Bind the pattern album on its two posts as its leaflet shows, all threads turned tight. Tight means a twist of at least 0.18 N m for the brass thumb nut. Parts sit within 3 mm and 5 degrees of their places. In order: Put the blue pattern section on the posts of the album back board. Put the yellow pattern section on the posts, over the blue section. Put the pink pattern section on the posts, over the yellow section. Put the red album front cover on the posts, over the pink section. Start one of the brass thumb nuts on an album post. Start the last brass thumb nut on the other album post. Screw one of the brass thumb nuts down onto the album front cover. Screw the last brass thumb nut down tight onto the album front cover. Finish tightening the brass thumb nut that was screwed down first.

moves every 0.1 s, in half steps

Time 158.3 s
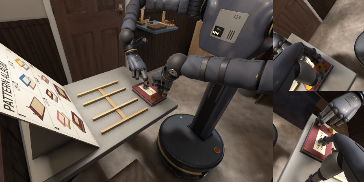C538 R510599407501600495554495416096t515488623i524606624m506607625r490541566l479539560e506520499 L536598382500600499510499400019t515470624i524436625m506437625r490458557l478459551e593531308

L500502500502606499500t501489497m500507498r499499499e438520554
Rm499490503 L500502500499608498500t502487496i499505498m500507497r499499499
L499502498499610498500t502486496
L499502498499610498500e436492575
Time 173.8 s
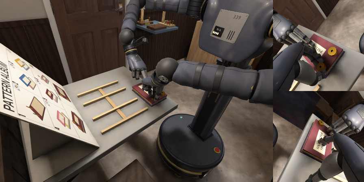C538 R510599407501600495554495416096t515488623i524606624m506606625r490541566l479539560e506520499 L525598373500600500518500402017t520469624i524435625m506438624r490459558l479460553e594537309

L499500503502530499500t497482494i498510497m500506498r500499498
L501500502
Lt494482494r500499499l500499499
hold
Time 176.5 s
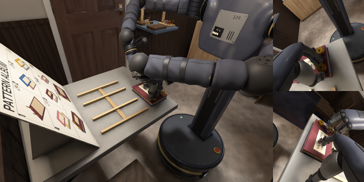C538 R510599408501600496554496416096t515488623i524606624m506607626r490541566l479539560e506520499 L525598374500600501440501420021t513472624i523434625m506438625r490457556l478458551e577539325

R498460505 L500470496497500499500t501508500i500492500m500490500r500501502l500501501
R498434513m501499500 L506444494t501516500i500484500m500482500r500500504l501503503
R497422531m501508498e518462538 L520422487t501516500i500485500m500481500r500501504l501502505
R492426548m501509498e526470552 L538418477t501511500m500488500r500503504l501501503
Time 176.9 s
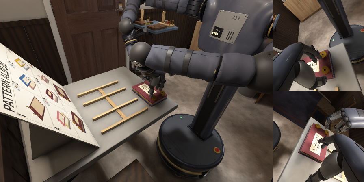C538 R509587412499600499554500416096t515488623i524606624m506599627r490541566l479539560e508513504 L527587372500600500440500420051t514485624i523419625m506420625r490457559l479461554e579534321

R490438558m500507498e530482556 L556430465r500503504l500500502
R490454553 L555446463t501502500r500501504l500500502
R491468541 L543462470r500499503e539478463
R494482526 L527478483r500500502l501500502e524480478
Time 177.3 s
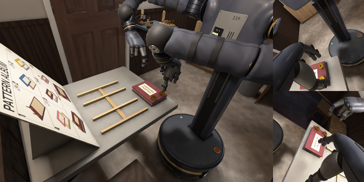C538 R507576423499600500554500416096t515488623i524606624m506606625r490541566l479539560e514511515 L538574365500600500440500420060t515491624i523416625m506415625r490460564l478461557e588528311

Lr500500502l501500502e508496493
hold
Ll500500502
Ll500500501
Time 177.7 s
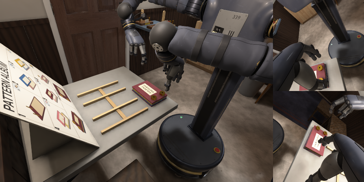C538 R507575424499600500554500416096t515488623i524606624m506606625r490541566l479539560e515511516 L539573365500600500440500420060t515491624i523416625m506415625r490460566l479461559e589527310

hold
L502498499
L503498501
L503498501
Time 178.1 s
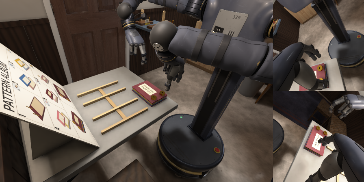C538 R507575424499600500554500416096t515488623i524606624m506606625r490541566l479539560e515511516 L540573365500600500440500420060t515491624i523416625m506415625r490460566l479461560e590527310

hold
hold
hold
hold
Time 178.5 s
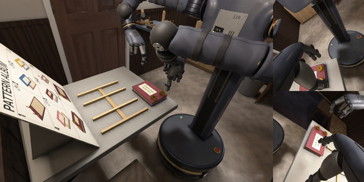C538 R507575424499600500554500416096t515488623i524606624m506606625r490541566l479539560e515511516 L540573365500600500440500420060t515491624i523416625m506415625r490460566l479461560e590527310

hold
hold
hold
hold
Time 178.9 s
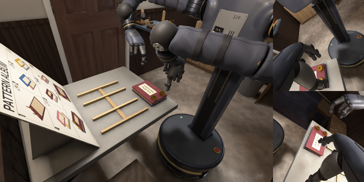C538 R507575424499600500554500416096t515488623i524606624m506606625r490541566l479539560e515511516 L540573365500600500440500420060t515491624i523416625m506415625r490460566l479461560e590527310

done
